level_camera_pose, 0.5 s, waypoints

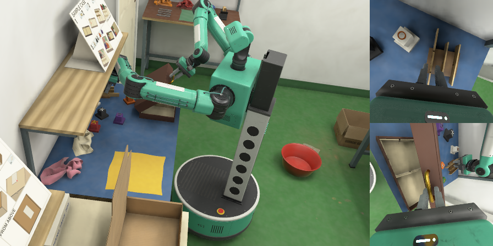R 64 1029 1758, -66 75 4, -75 -66 4, 16. L -312 1175 1775, -34 94 -5, -15 -1 99, 19. Base. Camera 2007, 8 61 79, 99 -13 0
R516757689434575504425434504016 L422794694466594495485499599019 B500500500

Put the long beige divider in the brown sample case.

L420798694466594495485500599019
